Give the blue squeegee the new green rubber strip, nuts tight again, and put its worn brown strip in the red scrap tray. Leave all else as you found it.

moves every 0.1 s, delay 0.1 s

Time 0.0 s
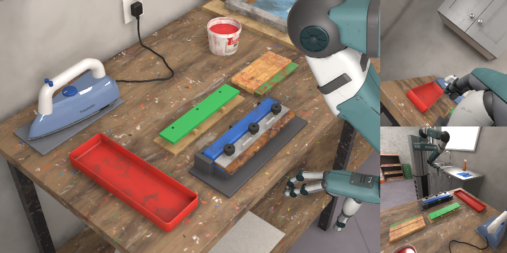C543 R560696406455588515420453537096t515488623i521606624m504606625e550599415

hold
Rm500498500
Ri498500500m500481499
Ri496500500m500456485
Ri495500500m501445462
Rm502460457
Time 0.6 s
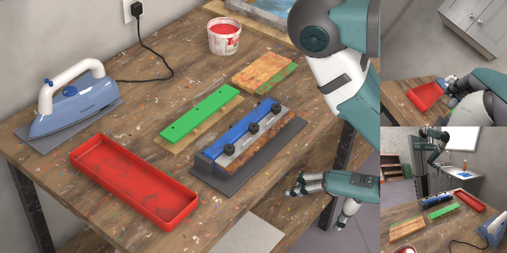C543 R560696406455588515420453537086t515488623i518605624m504572617e550599415

Ri498500500m502483469
Rm501496487
Rm500499493
hold
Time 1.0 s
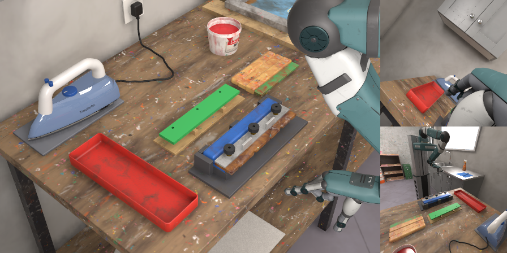C543 R560696406455588515420453537072t515488623i516605624m506544578e550599415

R500499500m500500497
R499499500e499499500
R499500500e498500500
Re498501500
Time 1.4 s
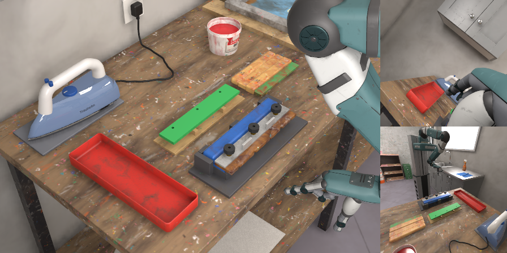C543 R560695406455588515420453537072t515488623i516605624m506544574e550599415

R500500501
hold
hold
hold
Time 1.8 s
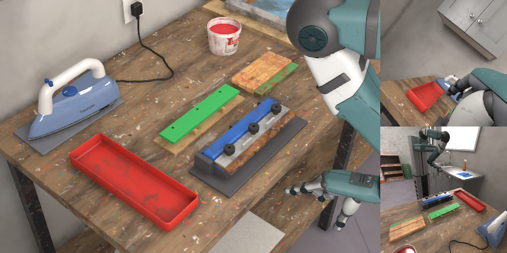C543 R560695406455588515420453537072t515488623i516605624m506544574e550600415

R488499501499498497500t500504501i500496501
R476497502498497494500t500512501i500489501
R464494501497495491500t500512501i500487501
R457493497497493489500t500513500i500487500
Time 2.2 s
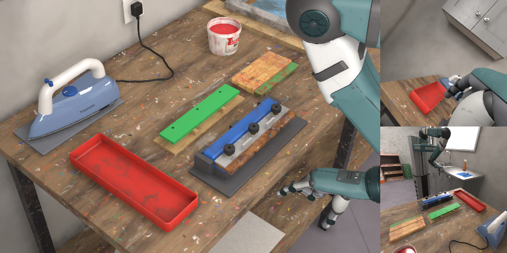C543 R552695406461592512415460535056t515498624i516595625m506544574e548587412

R449488493497491487500t500512500i500487500
R445484488497490485500t500513500i500487500
R447478484497490484500t500506500i500494500
R452474480497491485500t501522497i501480497m500500498
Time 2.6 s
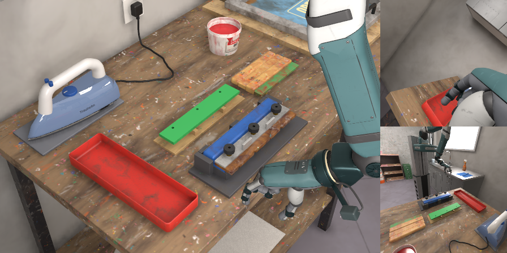C543 R533691403476597505406476525036t515511624i516581625m506544574e549565404

R461472478497491486500t500503500i500498500m500499500
R469474478498492487500t500501500i500498500m500500501
R478478480499493489500t499494501i499507501m500500501
R485483484499495492500
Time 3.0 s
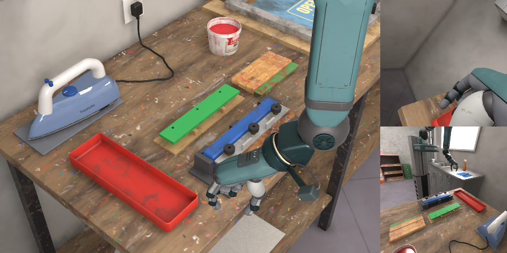C543 R519680394495600501401495514026t515517624i516574625m506543574e557542393

R492490490t500499500
R497497496499499498500
hold
hold
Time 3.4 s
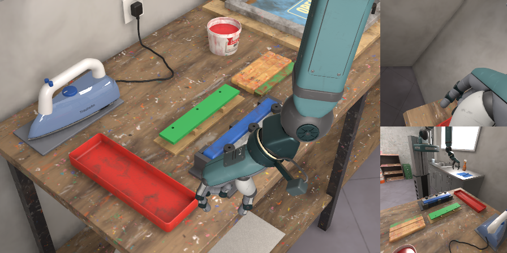C543 R516676391501600500401501511029t515516624i515577625m506543574e561537390

hold
B500500495
B500500486
B500500474
R500500501500500500500 B500500463
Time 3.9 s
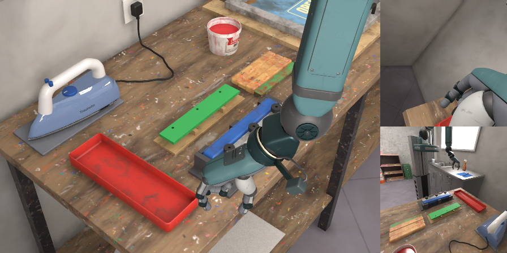C543 R516677392501600500401501512029t515516624i515577625m506543574e561537391

B500500453
B500500445
R501500501 B500500437
B500500430
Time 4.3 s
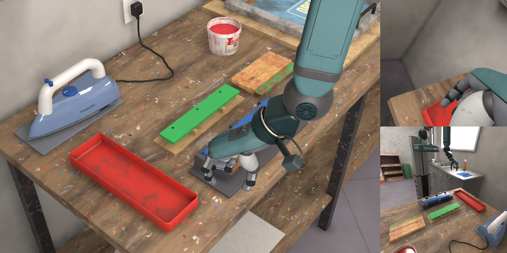C543 R519677408501600500403501524029t515516624i515577625m506543574e563537401

B500500424
B500500420
B500500417
B500500416
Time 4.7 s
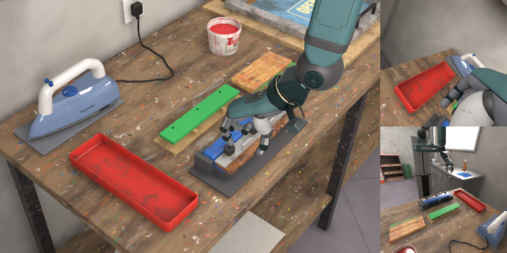C543 R529677433501600500410501544029t515516624i515577625m506543574e570537417

B500500415
B500500416
B500500419
B500500424
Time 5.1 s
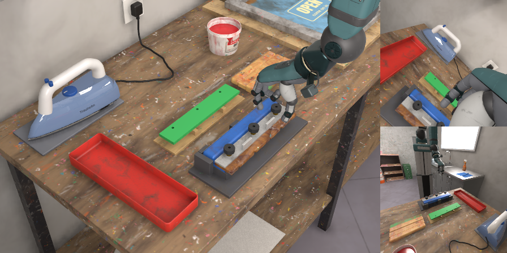C543 R546677459501600499424501565029t515516624i515577625m506543574e582537433

B500500429
B500500435
B500500443
B500500452
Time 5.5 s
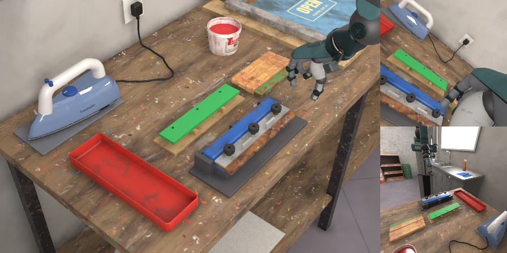C543 R565677476500600499439501579029t515516624i515577625m506543574e595537444

B500500462
B500500472
R499500500 B500500482
B502500492
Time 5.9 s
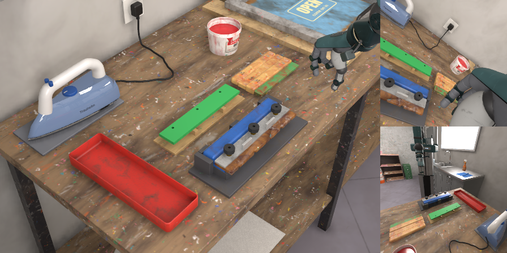C543 R577677485500600499448501586029t515516624i515577625m506543574e603537449

B511500499
R500500500 B526500501
B538500501
B539500501
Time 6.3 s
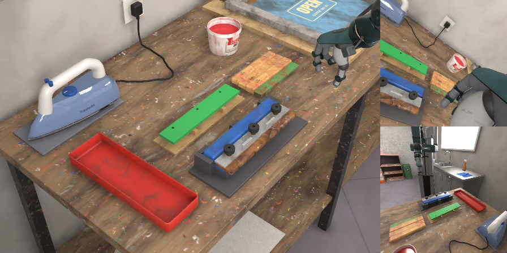C543 R577676489500600500449500586029t515516624i515577625m506543574e603537454

B528500500
hold
hold
hold
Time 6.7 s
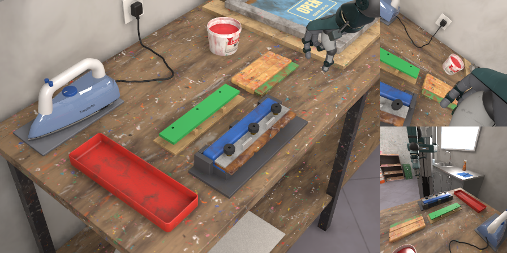C543 R574677502500600499449501586029t515516624i515577625m506543574e601537465

hold
hold
hold
hold
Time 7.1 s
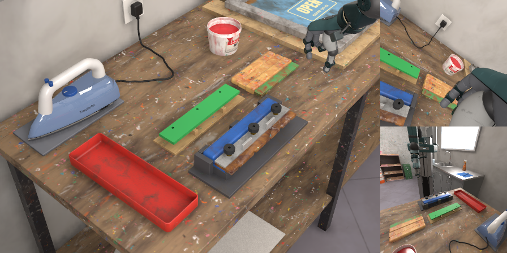C543 R575677502500600499449501586029t515516624i515577625m506543574e601537465

hold
hold
hold
R499510499
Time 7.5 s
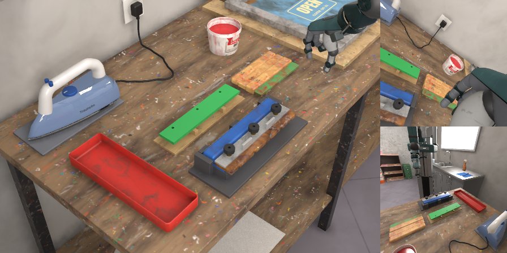C543 R575677501500600499449501586029t515516624i515577625m506543574e601537465

R497521498500499500500
R495532498500498500500
R494537498
R494539497501498500500
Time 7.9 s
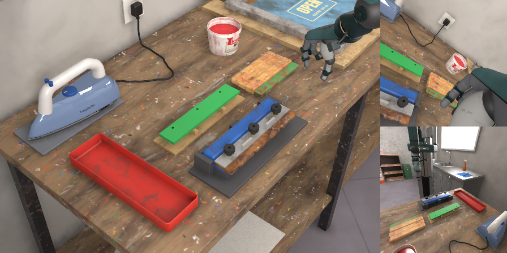C543 R573686500501600499448501585029t515516624i515577625m506543574e596547470

R494538496
R495534496500499501500
R496527497500499501500
R498516498
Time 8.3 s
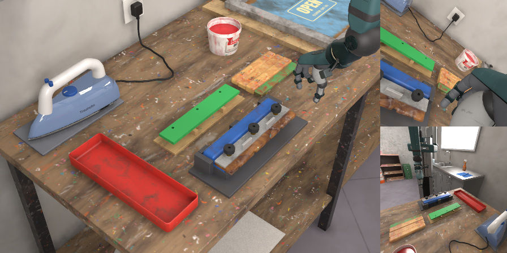C543 R571700499500600499446501584029t515516624i515577625m506543574e592559474

hold
R500500500500500500500
hold
hold
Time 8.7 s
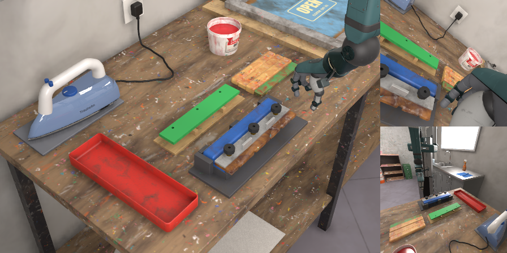C543 R571704499500600500446500584029t515516624i515577625m506543574e591563475

hold
hold
Re501500499
R500499500
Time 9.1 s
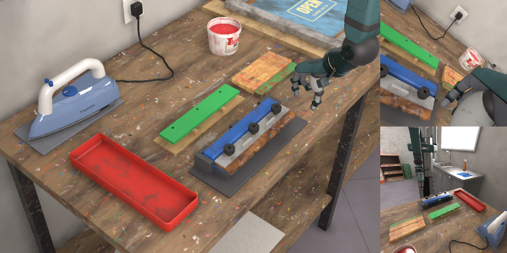C543 R571704499500600500446500584029t515516624i515577625m506543574e591563475

Re502499497
Re502499497
Re503500496
Re503500495
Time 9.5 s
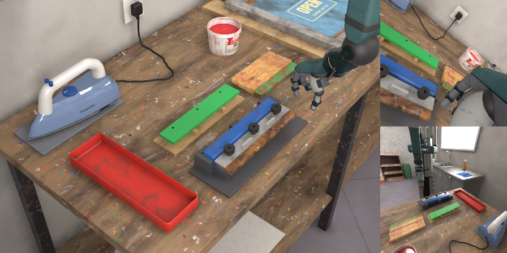C543 R571704499500600500446500584029t515516624i515577625m506543574e592563474

Re504500494
Re505500493
Re505500492
Re506500491
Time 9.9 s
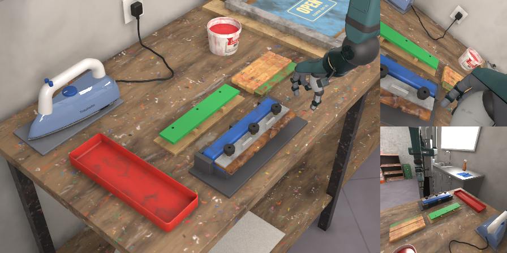C543 R571704499500600500446500584029t515516624i515577625m506543574e593563472

Re506500490
Re507501490
Re507501489
Re507501488
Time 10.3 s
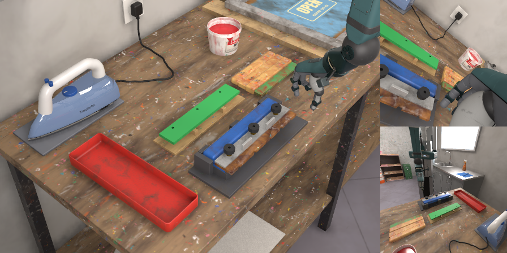C543 R571704499500600500446500584029t515516624i515577625m506543574e595563468

Re508502488
Re508502488
Re508503488
Re508503487
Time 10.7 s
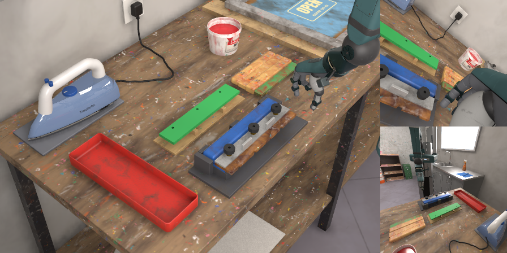C543 R571703499500600500446500584029t515516624i515577625m506543574e599564463

Re509504487
Re509504486
Re509505486
Re509505486
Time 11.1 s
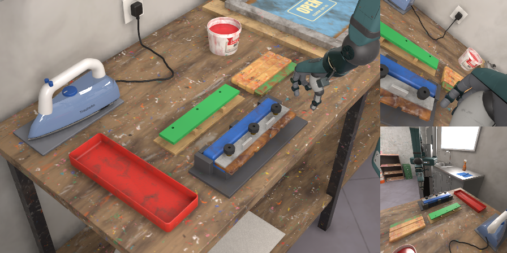C543 R570703499500600500446500584029t515516624i515577625m506543574e602566458

R500500500e508505487
Re507505489
Re505504492
R501501500e504503494
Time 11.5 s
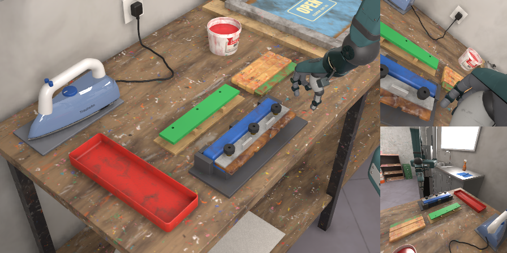C543 R571703499500600500446500584029t515516624i515577625m506543574e606568452

Re503503496
R500501500
hold
hold
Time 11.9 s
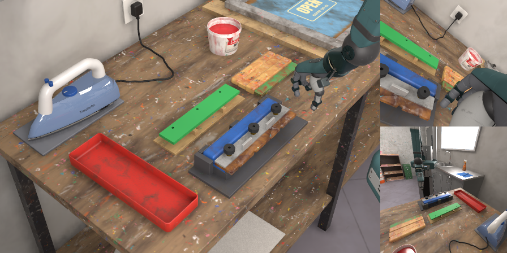C543 R571704499500600500446500584029t515516624i515577625m506543574e607569450

hold
R495505506t500505500i500496500
R490510513500499500500
R484516520t500505500i500496500
R482519523t500504500i500496500
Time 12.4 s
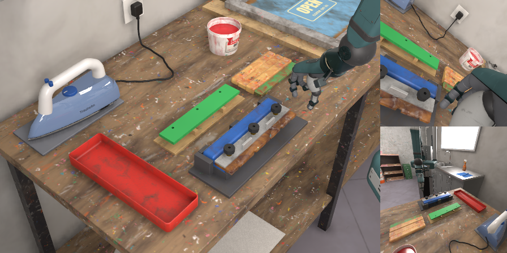C543 R569705501500600499446500584025t515519624i515574625m506543574e605571453

R482521523t500502500i500498500
R484522520501499500500t500506499i500494499m500500498
R489521513t500501500i500499500m500501500
R495518506t500505499i500495499m500500499
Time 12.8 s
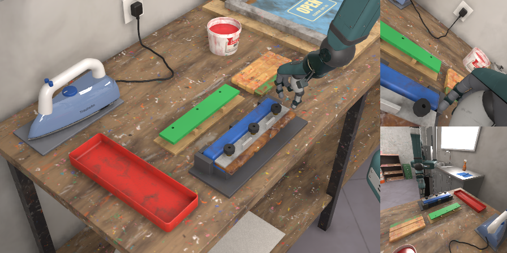C543 R561714510500600499445501583019t515523624i515571625m506543574e600580460

R504510495t500501500i500500501m500500501
R508503486t500505499i500495499m500500499
R498500485500498501500t500497501i500502501m500500501
R485500489500496500500
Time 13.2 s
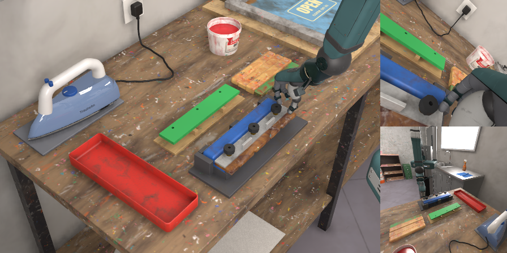C543 R562719509500600500444500583014t515527624i515568625m506543573e598583462

R480501487500495500500
R480501483500494500500t500499500
R478501498i502493499
R477500519i501491499
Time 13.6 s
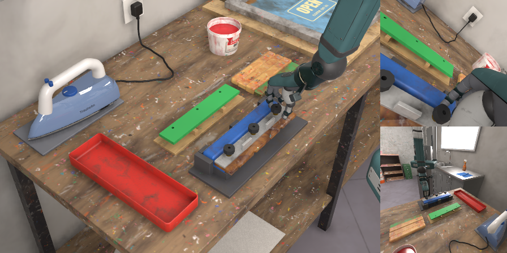C543 R556719505500600500439499580021t515524625i514577626m506543574e595583460

R491500524499502500500i500497499
R510500516500504500500
R519499514501505500500t497502500
R519499516501505500500i499501500
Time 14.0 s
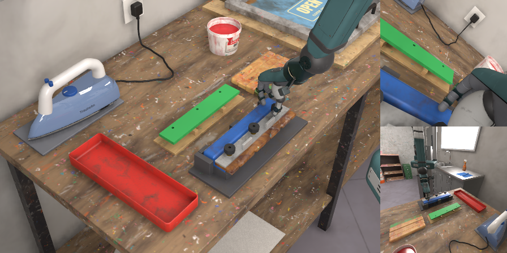C543 R552719511500600499440500580021t522521625i516569625m506543574e594585462

R521500501t493507499
R522501480t495510498
R508500475500498500500t498504499
R490499483500496500500t501500500
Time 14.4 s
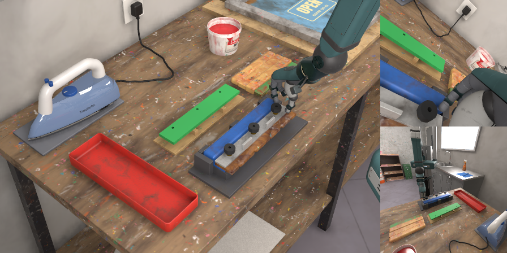C543 R560719511500600500444500583018t514524624i515570625m506543574e598584463

R482500486499495500500i501500500
R481501484499495500500i502496500
R478500499500496500500i502492500
R477500520i501490499
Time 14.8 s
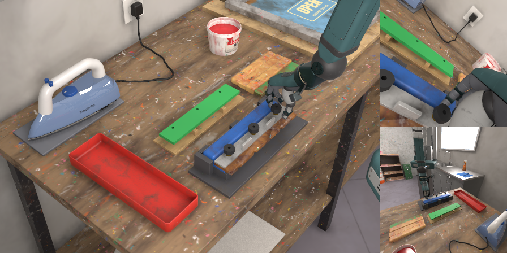C543 R556719505500600500440500580021t515524624i514577626m506543574e595583460

R491500524500501500500i500496499
R510501516499504500500i499500500
R519499514500505500500
R519499516500505500500i500501500
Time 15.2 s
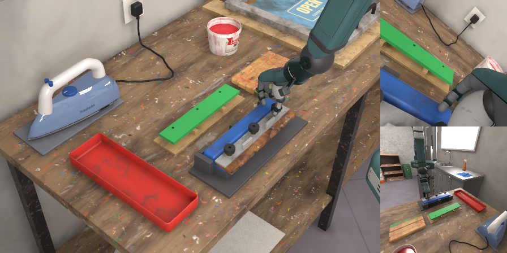C543 R552719511500600500440501580020t521520625i515568625m506543574e594585462

R521500501t493507499
R522500480t494509499
R508500475501498500500t499504499i500501500
R490500483501496500500t501500500
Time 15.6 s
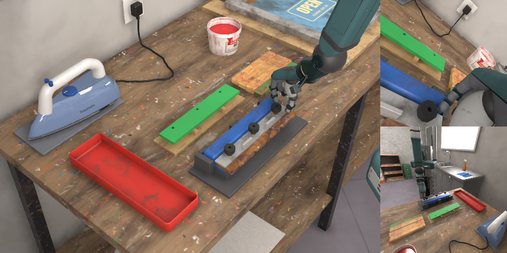C543 R560719511500600499444501583018t514524624i515569625m506543574e598584463

R482501486500495500500
R481501483499495500500i501496500
R477500498i502492500
R477500520i501490499
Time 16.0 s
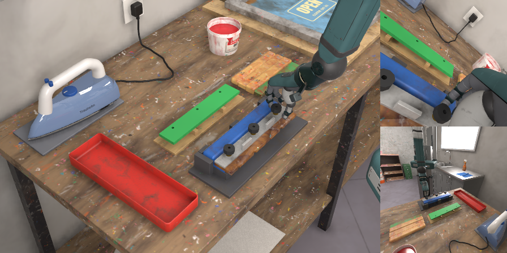C543 R556719505500600500439500580021t515524624i514577626m506543574e595583460

R491500525500501500500
R511500516500504500500i500500499
R519499514500505500500i500502501
R519500516501505500500i500502501
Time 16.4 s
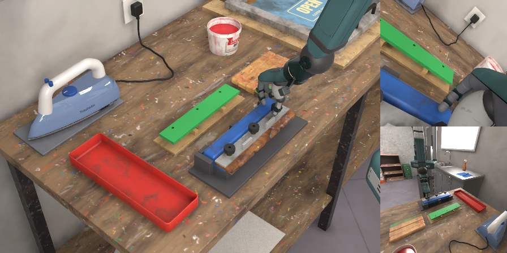C543 R552719511500600499440501580020t521520625i515568625m506543574e594585462

R521500501501503500500t493507499
R522500480t495509499
R508499474500498500500t499504500
R490500483500496500500t501500500
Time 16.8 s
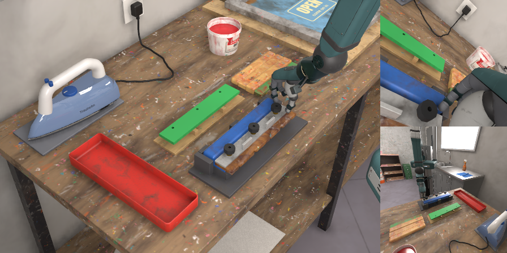C543 R561719511500600500444500583018t514524624i515570626m506543574e598584463

R481501486500495500500
R480501484499495500500
R477500498499496500500i502492499
R477500520i501490498
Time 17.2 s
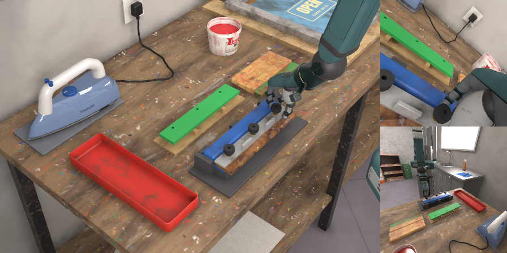C543 R556719505500600500440500580021t515524624i514577626m506543574e595583460

R492500525500501500500i500496499
R511500516500504500500i499500500
R519499514500505500500i500502501
R519499516500505500500
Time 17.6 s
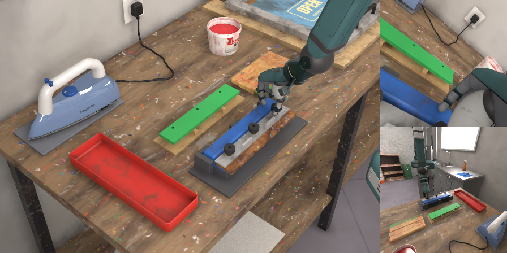C543 R552719511500600500440501580021t521520625i515568625m506543574e594585462

R521500501t493508499
R522500480501501500500t495509499
R508499474501498500500t499504500
R490499483500496500500t501500500
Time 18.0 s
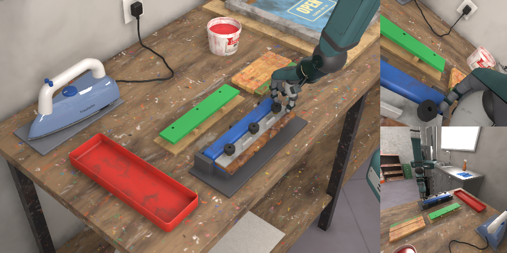C543 R561719511500600500444500583018t514524624i515570626m506543574e598584463

R481501487500495500500
R480501484500495500500t501498500i501495499
R477500498i502492499
R477500519i501491498
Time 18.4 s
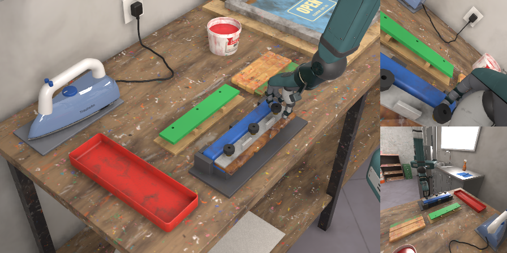C543 R555719504500600500439500579020t515524624i514575626m506543574e594584460

R492500524499502500500
R511501516500504500500i500501500
R518499514501505500500
R517499518501505500500t494505500
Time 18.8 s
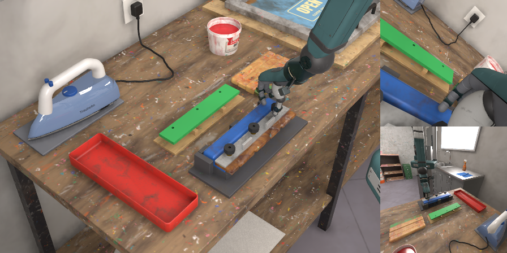C543 R552719511500600499441500580021t521520625i515568625m506543574e594585462

R515500509t493508499
R513500494t495510498
R510500489t498505499
Rt501500500
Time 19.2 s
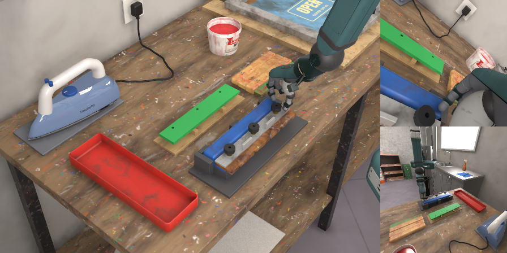C543 R558719513500600500444500583017t514524624i516570625m506543574e597585463

hold
Rt502498500
R500499499
R504499494
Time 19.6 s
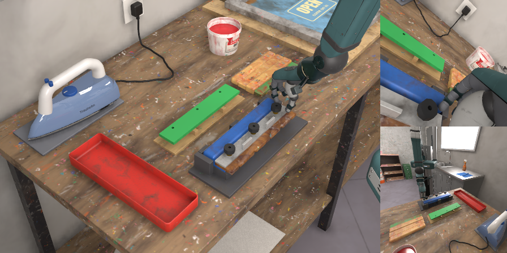C543 R560719512500600500444500583017t515524624i516570625m506543574e597584463

R504499489
R490500482499496500500
R473500478500493500500
R470500492500494500500i500499500
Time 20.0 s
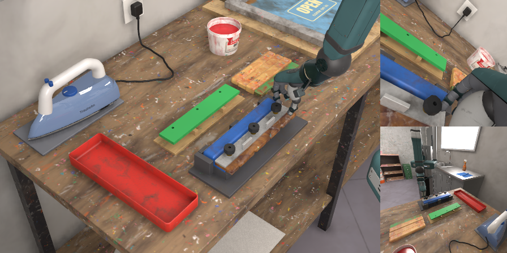C543 R559719508500600500443500582019t515524624i515571625m506543574e597583462

R478501510i501494500
R502500524500503500500i500498500
R524500525500507500500
R529499508500506500500
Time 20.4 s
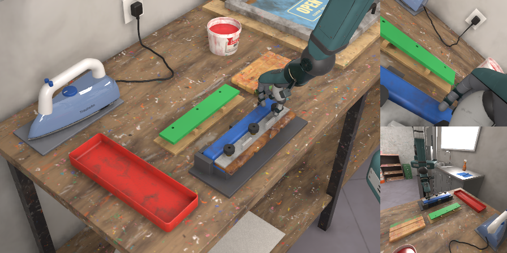C543 R552719510500600500440500580020t518522624i515570626m506543574e594585461

R520499490t495507500
R498500476500497500500t498503500
R478500474500493500500t500501500
R475501487500494500500
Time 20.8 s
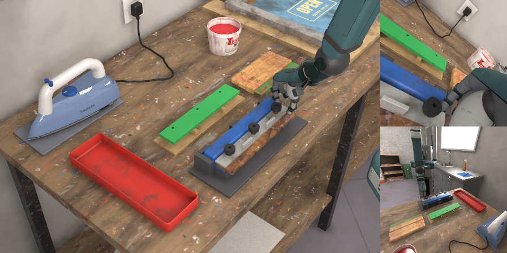C543 R559719508500600500443500582018t515524624i515571626m506543574e597583462

R484501501499499500500t500499500
R500499512493511503500t500499500
R513498515486524507500
R514499511486534514500
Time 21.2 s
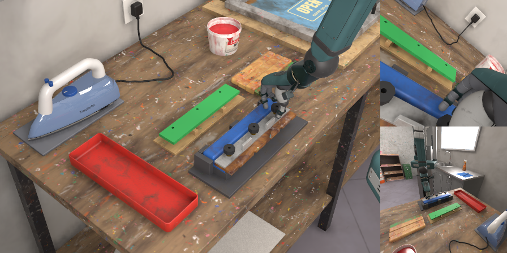C543 R553719507498600496443502582018t515524624i515570625m506543574e594584461

R510500505490538521500t500505500i500495500
R507502500494537526500
R506502498497533527500t500501500i500495500
R504501499499520518500t500499500i500494500
